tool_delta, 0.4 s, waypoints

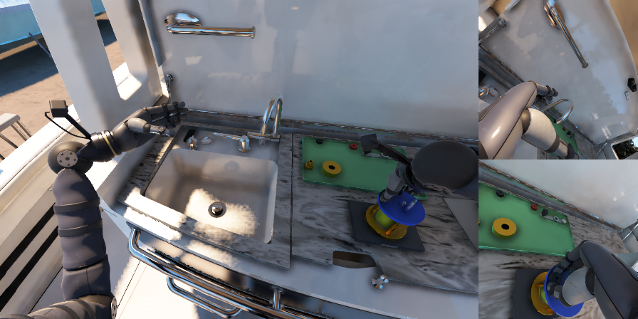R 354 424 299, -1 100 0, 67 0 74, 7, tips 16 31 124, 15 62 126, 7 45 63, -10 42 57, -22 41 51. L -145 287 409, 100 -7 2, 1 -8 -100, 96, tips 15 12 123, 21 -106 124, 4 -106 125, -13 -107 122, -28 -104 102. Base. Camera 543, 0 72 70, 100 0 0

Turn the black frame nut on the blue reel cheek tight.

R498499500500499591493t500512497i502485495m500499501r500500500l501499501 L500501500500500500500 B500500500
